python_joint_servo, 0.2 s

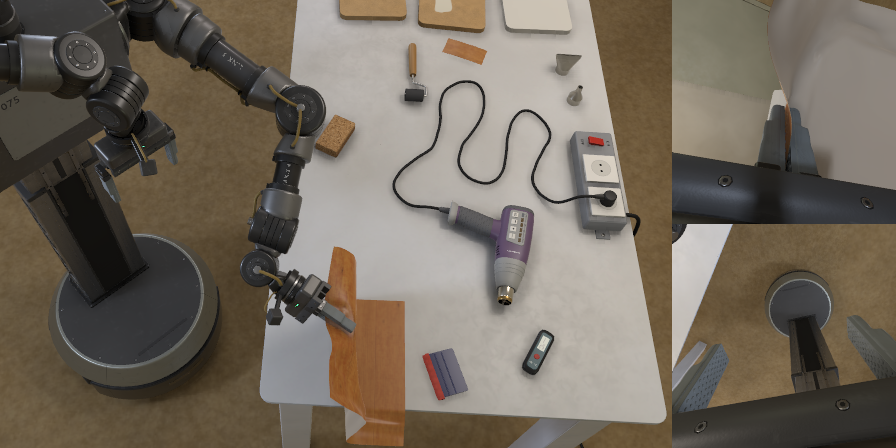R joints 153 -6 -119 104 -35 52 -150, 385 36 482, 0 0 -100, 0 -100 0, 110. L joints 77 21 -106 81 -11 -76 38, 766 192 228, 92 30 -27, -21 -21 -95, 2. Torso joints 919. Camera 1094 -223 1543, -34 37 -87, 68 74 5
right.servo_j([2.674, -0.102, -2.079, 1.815, -0.606, 0.909, -2.616])
right.gripper.move(0.110)
left.servo_j([1.350, 0.363, -1.846, 1.406, -0.188, -1.326, 0.660])
left.gripper.move(0.002)
torso.move(0.919)

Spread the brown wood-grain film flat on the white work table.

right.servo_j([2.675, -0.101, -2.078, 1.818, -0.606, 0.908, -2.615])
left.servo_j([1.400, 0.399, -1.824, 1.384, -0.206, -1.268, 0.626])
left.gripper.move(0.000)
